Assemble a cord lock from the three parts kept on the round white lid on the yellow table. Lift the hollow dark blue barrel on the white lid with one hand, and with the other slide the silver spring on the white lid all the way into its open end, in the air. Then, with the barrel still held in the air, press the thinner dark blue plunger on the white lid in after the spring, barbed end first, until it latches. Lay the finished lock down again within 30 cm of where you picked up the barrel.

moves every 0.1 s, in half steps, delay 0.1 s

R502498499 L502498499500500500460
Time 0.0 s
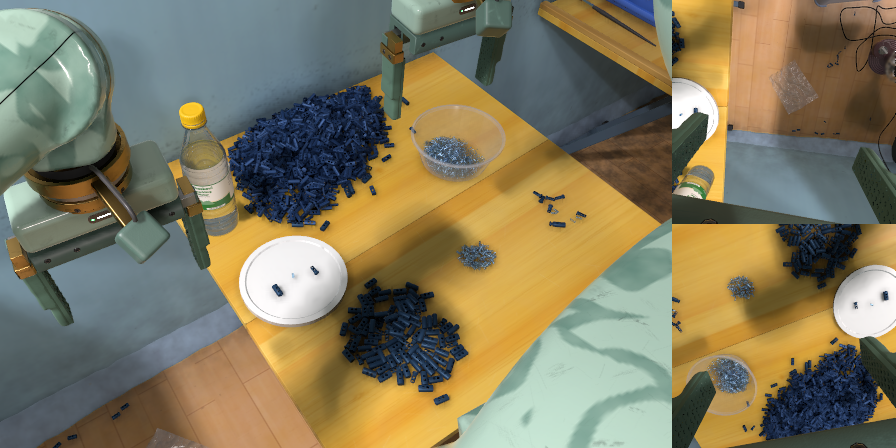C550 R524601384499600500412500453110e596551385 L452604325500600501412501453110e419565262

L502502503500500500460
L505508509500500500460
L513526523500498500462
L521546542500496500500
L529562559500496500500
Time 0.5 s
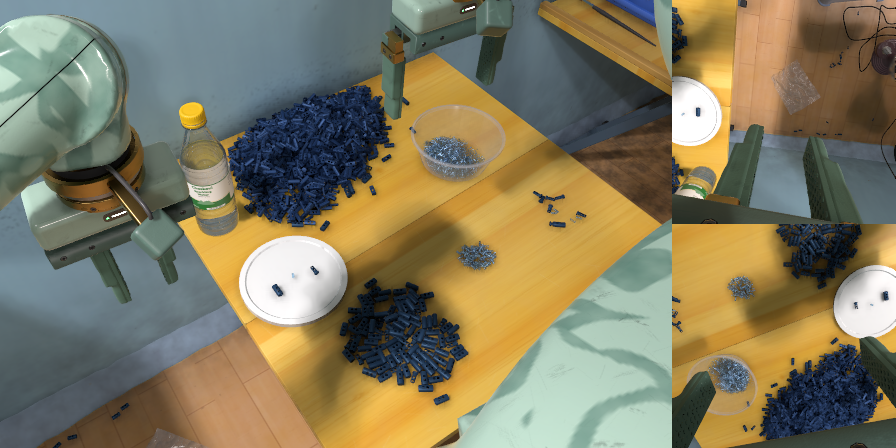C550 R524601384500600500412500453110e597551385 L454610331500600500413500452032e420568268

L533570568500496500500
L536574571501496502500
L537576573503494500500
L537576573503494500500
L535574574503496500500
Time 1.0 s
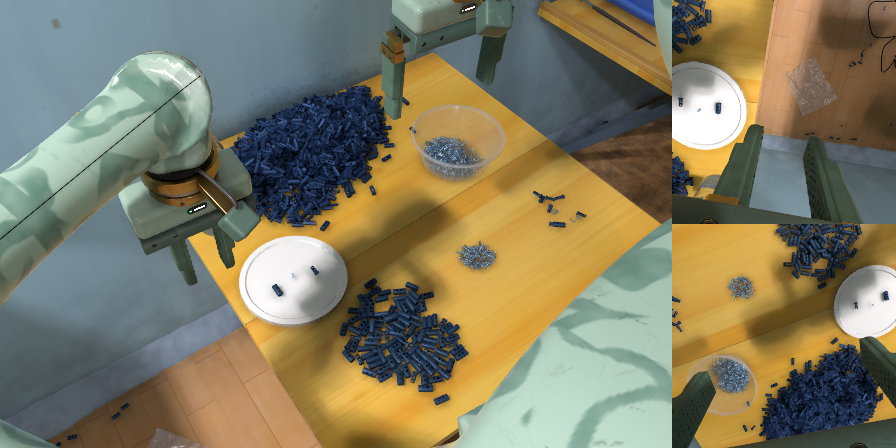C550 R524601384500600500412500453110e596551385 L463630350500600499415500447032e427579287

L534576572503496500500
L534582570503496500500e552560556
L532588564503496500500e556564548
L527594557503496500500
L519588544503496500500
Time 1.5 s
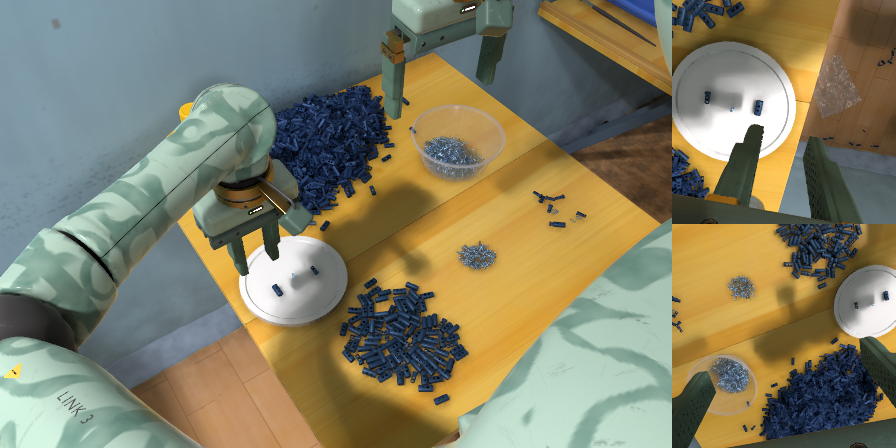C550 R524601384500600500412500453110e596551385 L471653367500600499417500444032e441594302

L515574529
L508548517
L502522506
L500506500
hold
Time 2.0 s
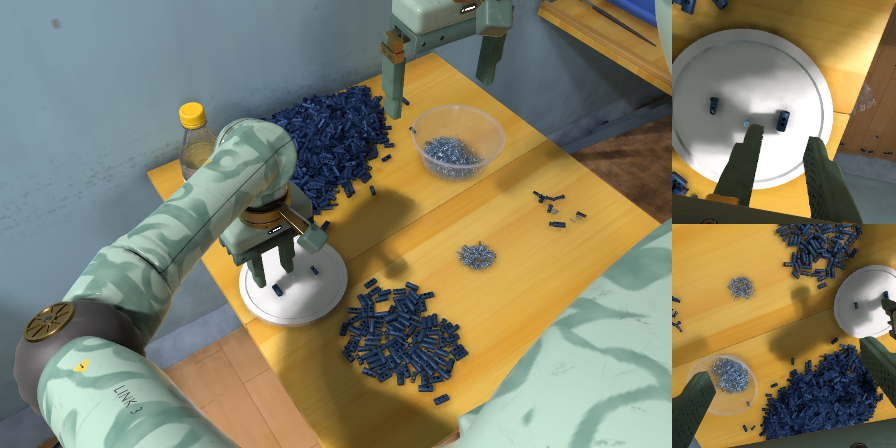C550 R524601384500600500412500453110e596551385 L473665371500600500418500443032e447601304

L500498500
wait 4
L500496500
hold
hold
L500500497500500500485
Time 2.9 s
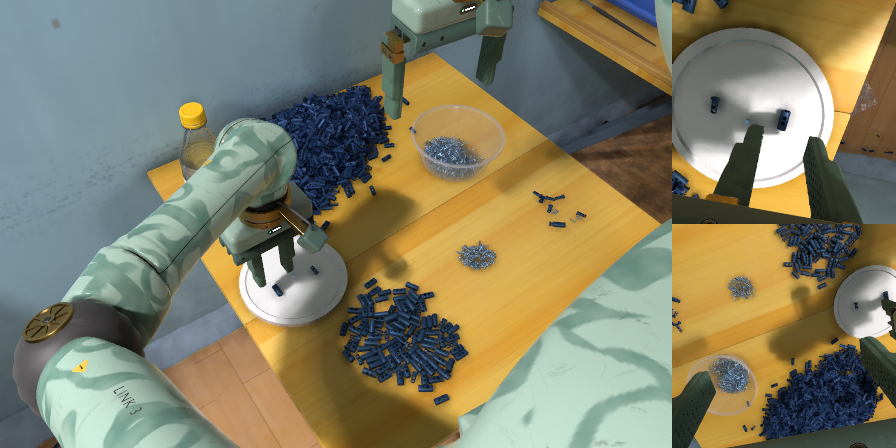C550 R524601384500600500412500453110e597551385 L473664372500600500418500443032e447600304

L502502499
L500508500
L498520501500502500500
L500532503500504500500
L500534503500504500500
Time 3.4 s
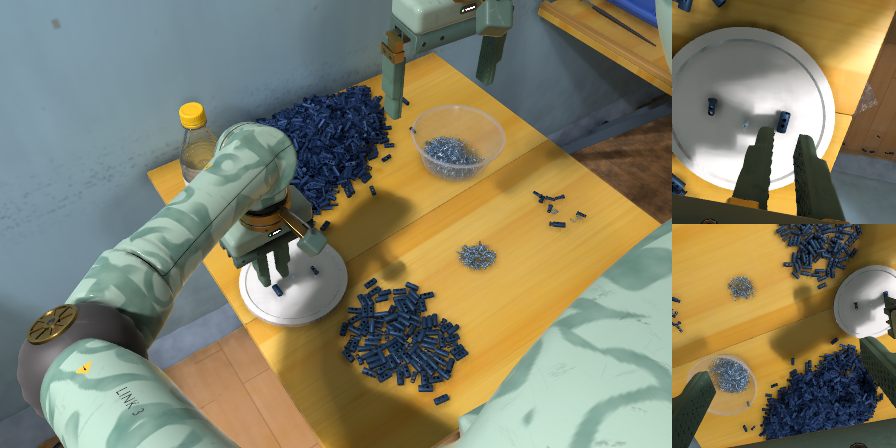C550 R524601384500600500412500453110e596551385 L473668372500600500417500444017e448603304

L500530503
L501522502500502500500
L502516499
L502510499
L499506498
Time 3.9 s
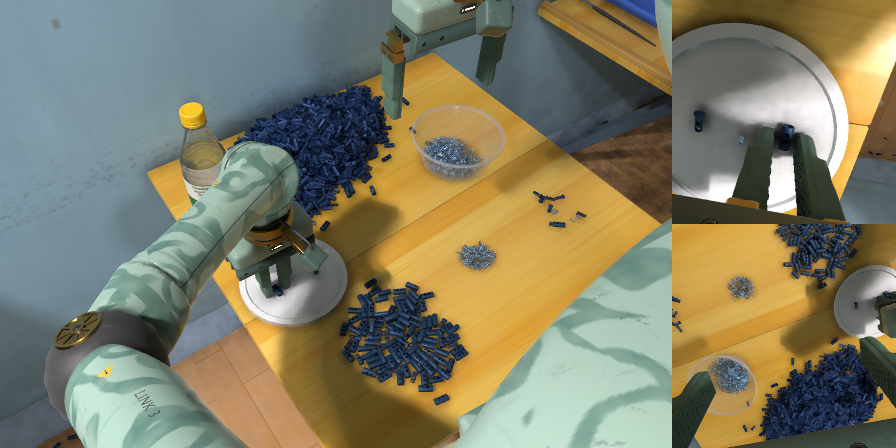C550 R524601384500600500412500453110e597551385 L473674372500600500416500446017e451605305

hold
hold
hold
L499502498
L500496497500500500483
hold
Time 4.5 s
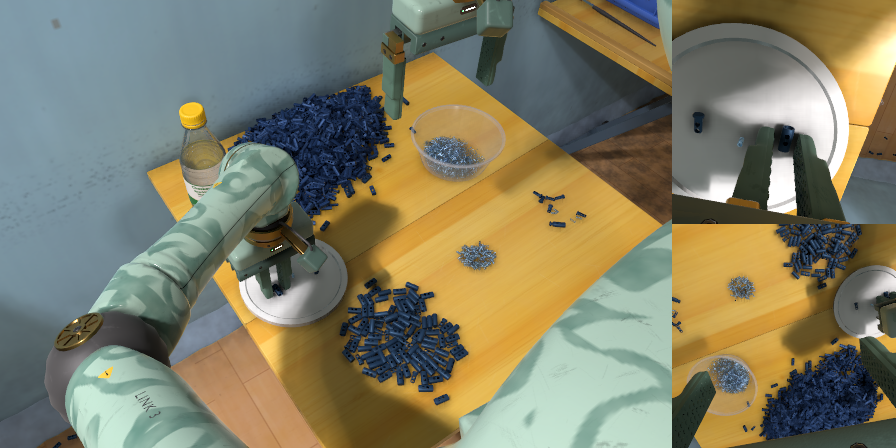C550 R524601384500600500412500453110e597551385 L473674372500600500416500446008e450605305

L500496500
hold
L502496499
L502488499
L502478499
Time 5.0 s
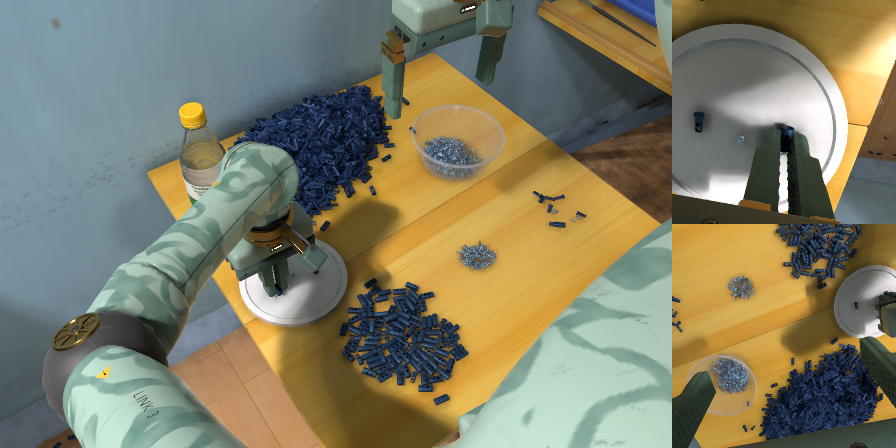C550 R524601384500600500412500453110e596551385 L473673372500600500416500446008e450605305

L501462494499496496500
L501450489497492490500
L504452482492486481500
L509464475491480472500
L509476473491478469500
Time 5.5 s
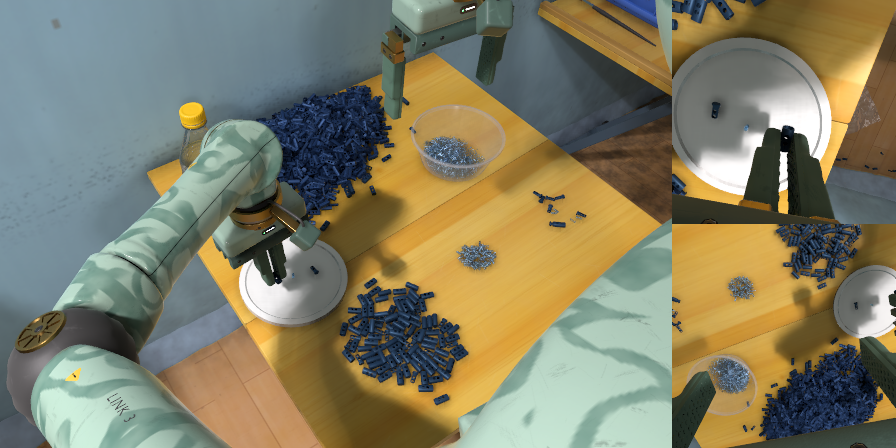C550 R524601384499600500412500453110e597551385 L474663369514599497422509438008e444601302

L509484470491478469500
L509486470490478467500
L509488473491478466500
L509486473492478468500
L509486470491478469500
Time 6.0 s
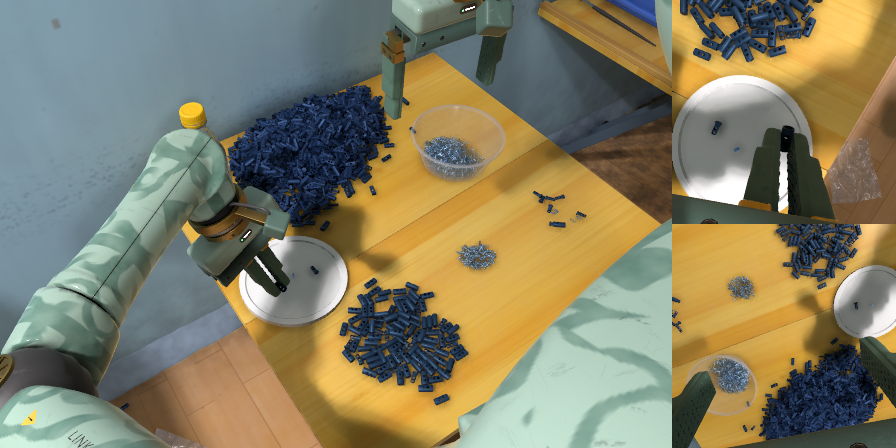C550 R524601384500600500412500453110e597551385 L476659362543590496442524422008e438602293

L508486471491478469500
R500500500500500500460 L509488473492478468500
R499500498500500500460 L511488471491478466500
R499500498500500500460 L511486471490478467500
R493502498503502500460 L509486473491478469500
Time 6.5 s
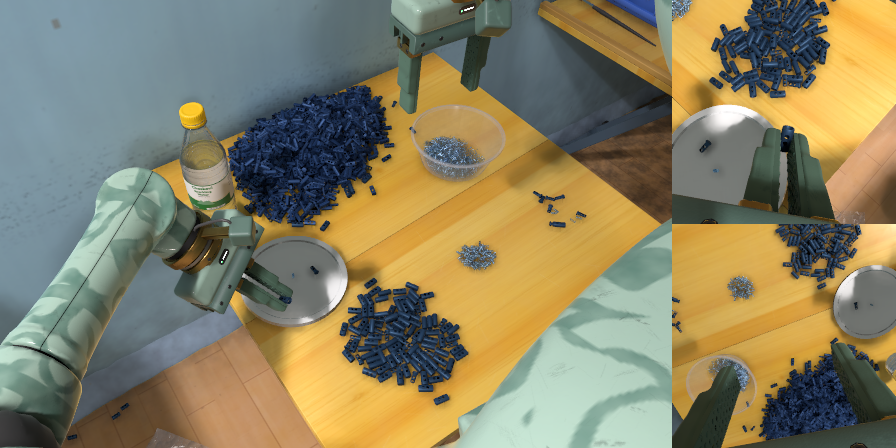C550 R524601384499600500412499453052e596551385 L479655354568573501468531410008e434606282

R482508496503506500465 L508486471491478469500
R464522493506512501500 L509486470492478468500
R448534492508518501500 L511486471492478468500
R439544490510520503500 L509486473492478468500
R436552490511520504500 L509486473491478466500
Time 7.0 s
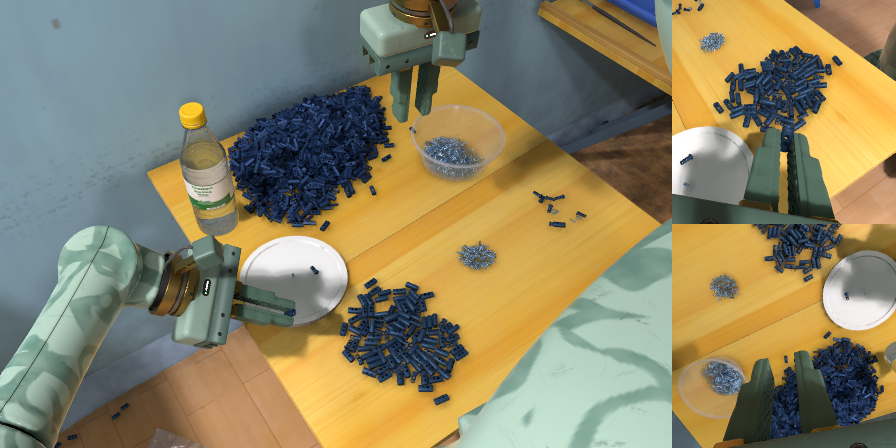C550 R513608383499600505407501464017e586555384 L481652347585551512496529404008e432610269

R436562490511520504500 L511486471490478467500
R436568490511522504500 L511486471491478469500
R436574490511522504500 L511486471492478468500
R436580490510520503500 L509486473492478468500e514526443
R439588490510520503500 L509488473491478469500e521532443
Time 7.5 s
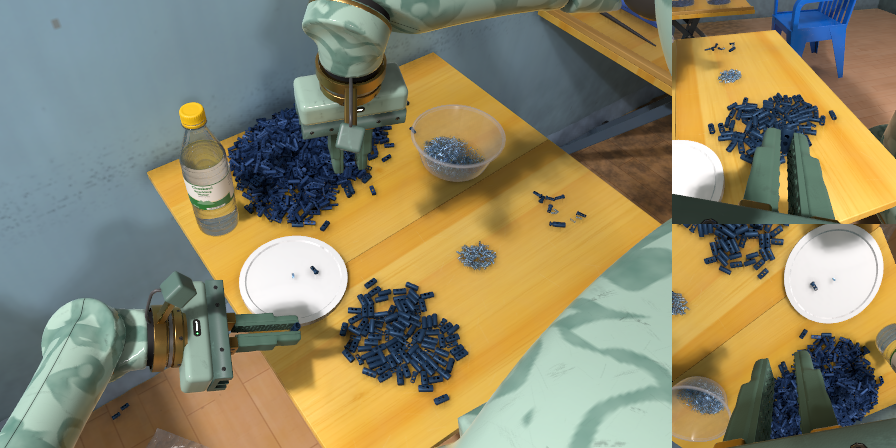C550 R496627380499599514401502483017e568566379 L483649340592526528524519405008e433614254

R441594490511520504500 L507488474492480471500e522530444
R447598491510518503500 L508488478495482474500e523526451
R454602493508514504500 L510490480494484477500e527524456
R461606493507512502500 L508488481495486478500e528524458
R469602494507510502500 L506490482495486478500e527522461
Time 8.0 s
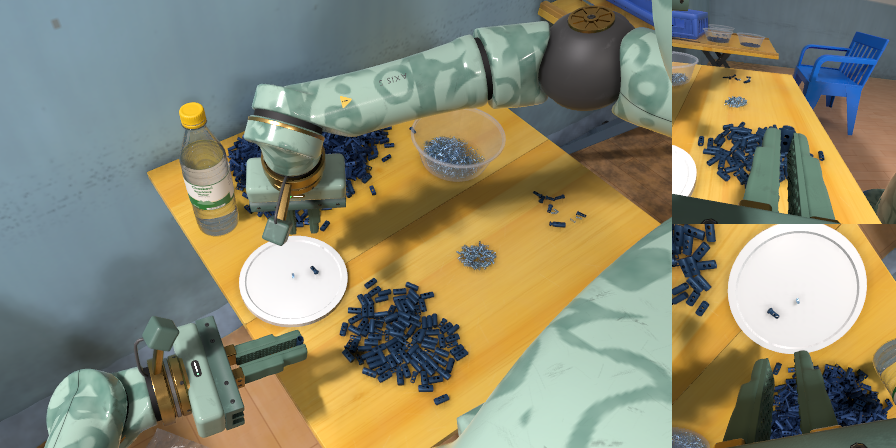C550 R482654378501598521400501499017e552584366 L485646334590507542542505409008e439621241

R479574496 L504494486496490485500e523518471
R492540499502502503500 L504496492498494491500e518512484
R500516500 L503496495e509506493
hold
R500500500
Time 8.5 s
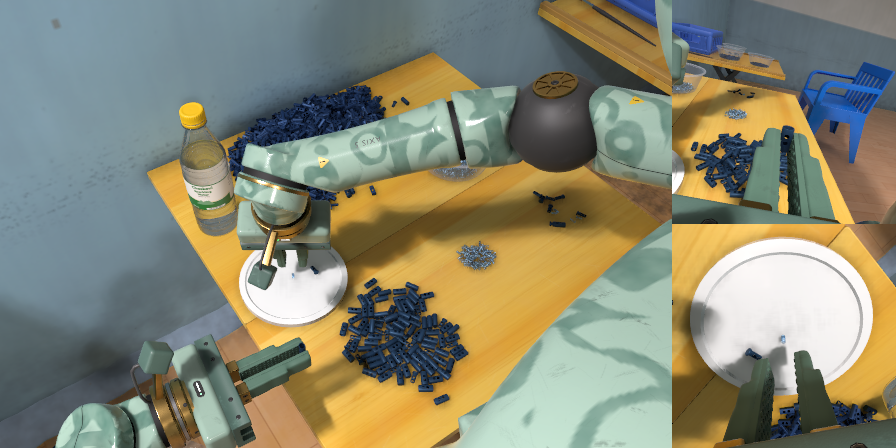C550 R479665378500597523400500501017e548591360 L486645331588500547547500412008e443624236

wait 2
R500502500
R500508503
R500516503502500499500
R500522503
R500522503
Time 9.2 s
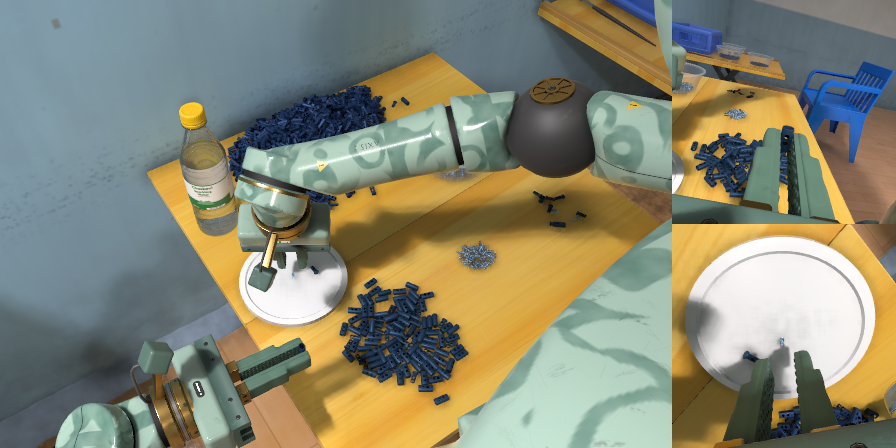C550 R479668378501597524400500501017e547593358 L486645331588500547547500412008e443624237

R500518503
R500512500
R499508498
R500504500
hold
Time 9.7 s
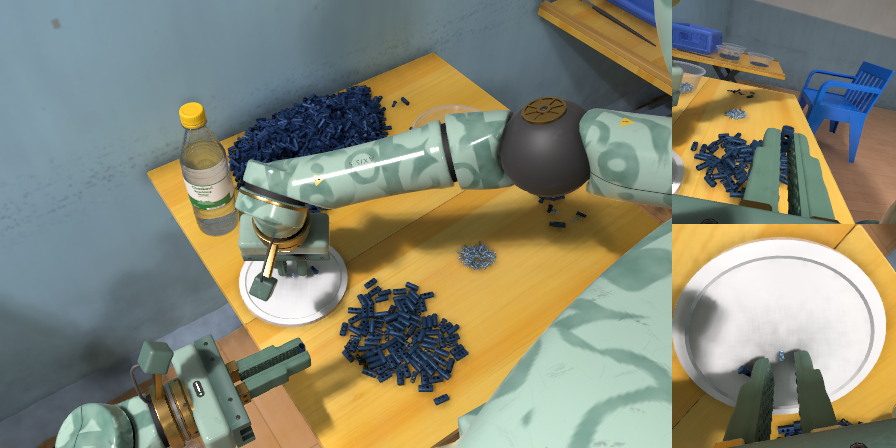C550 R479672379501597524400500502017e546595355 L486645331588500547547500412008e443624237

hold
R500498500500500500497
hold
R502498499500500500497
hold
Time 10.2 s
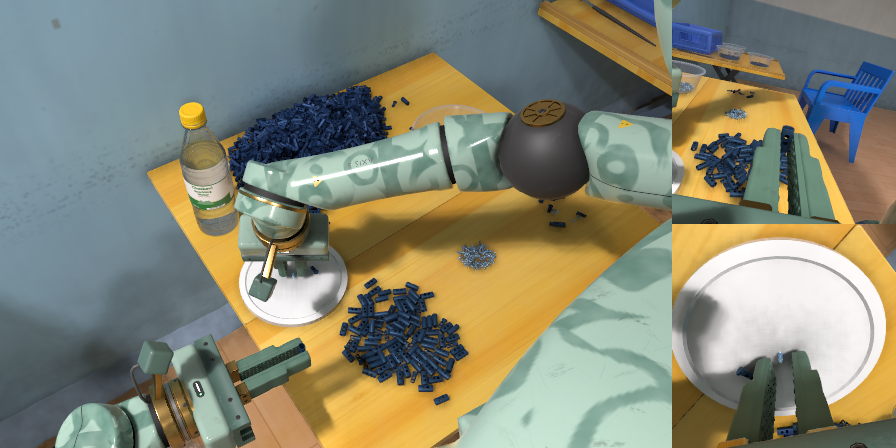C550 R479672379501597524400500502012e546595355 L486645331588500547547500412008e443624237

R500498500500500500497
hold
R502500499500500500497
R502500499
R500496500
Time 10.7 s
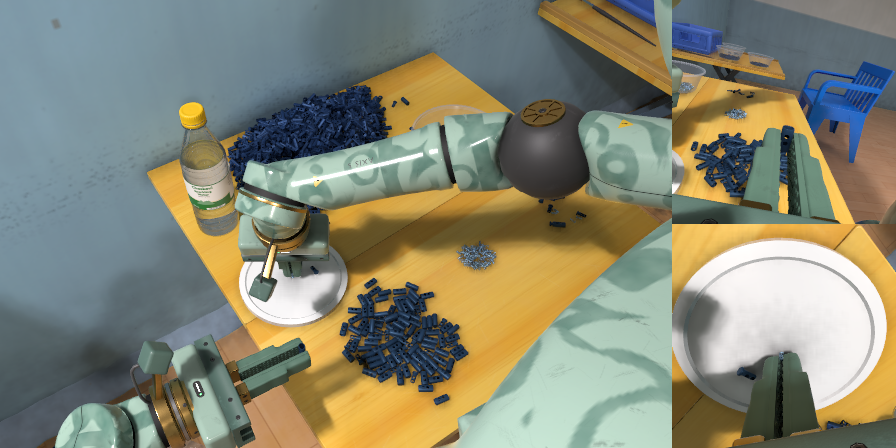C550 R479672379501597524400500502002e546595355 L486645331588500547547500412008e443624237

R500486500
R500470500
R500440497
R501414492
R505400473e517444538
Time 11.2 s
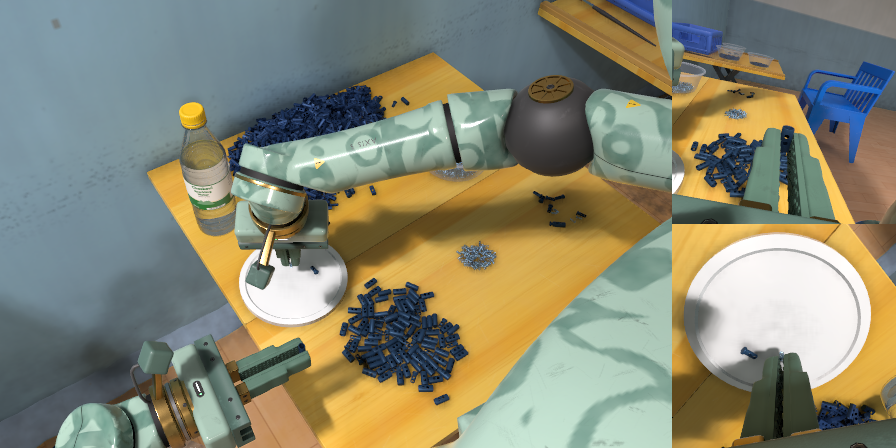C550 R479660378501597524400500501002e548588361 L485645331588500547547500412008e443624237

R506398452
R506404437
R509414427
R511436420
R511458417
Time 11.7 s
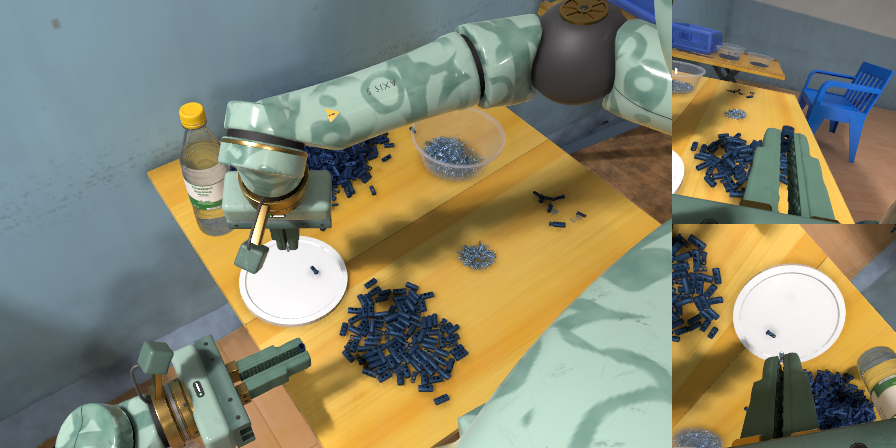C550 R481637362500597524400500501002e550573366 L486645331588500547547500412008e443624237

R512480414
R510492413e485502484
R510498419
R509498427498500501500
R506498447
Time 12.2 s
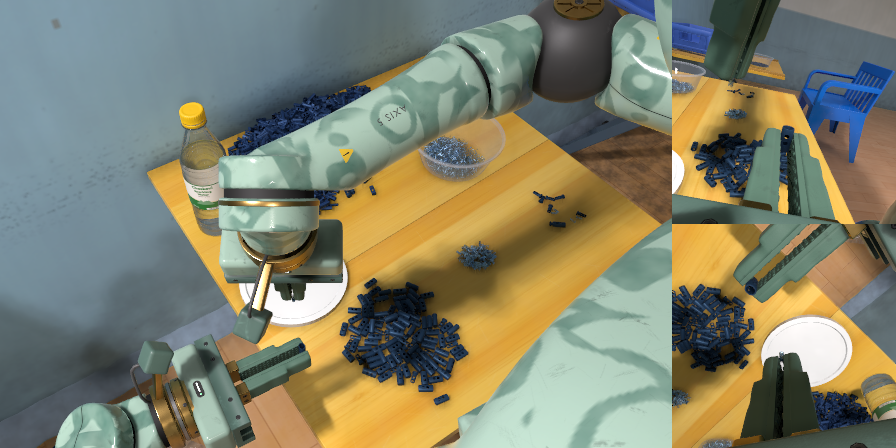C550 R484635340501597524400500501002e546572362 L486645331588500547547500412008e443624237

R504498466
R502500483
R502500493
hold
hold
